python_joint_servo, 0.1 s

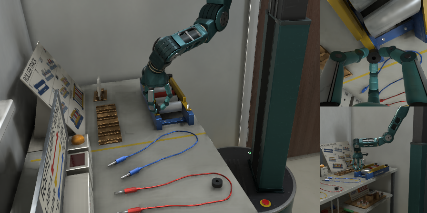R joints -52 20 67 -40 -91 -84, 383 275 75, 0 1 -100, -73 69 0, 24, tips 0 -20 152, 18 10 151, -18 10 152. Torso joints 749. Base. Camera 276 1278 603, 8 -88 -46, -100 -7 -5
arm.servo_j([-0.908, 0.349, 1.168, -0.691, -1.586, -1.461])
arm.gripper.move(0.024)
arm.move_thumb(0.000, -0.020, 0.152)
arm.move_index(0.018, 0.010, 0.151)
arm.move_middle(-0.018, 0.010, 0.152)
torso.move(0.749)
base.move(0.000, 0.000, 0.000)

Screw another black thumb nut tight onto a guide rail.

arm.servo_j([-0.887, 0.478, 0.949, -0.599, -1.789, -1.060])
arm.gripper.move(0.009)
arm.move_thumb(0.000, -0.010, 0.148)
arm.move_index(0.006, 0.004, 0.146)
arm.move_middle(-0.006, 0.004, 0.146)
